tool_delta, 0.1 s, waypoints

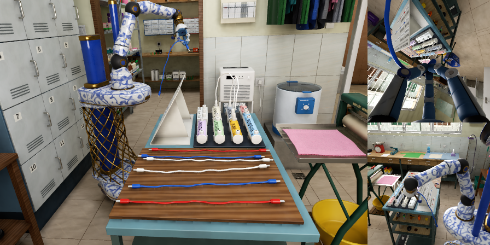R 8 130 1753, 22 73 -65, 94 1 34, 0, tips 0 -9 148, 5 3 146, -7 6 149. Base. Camera 1345, -1 37 93, 100 4 0

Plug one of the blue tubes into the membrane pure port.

R500499500500500500500t500509496i493496496m511492493 B500521466
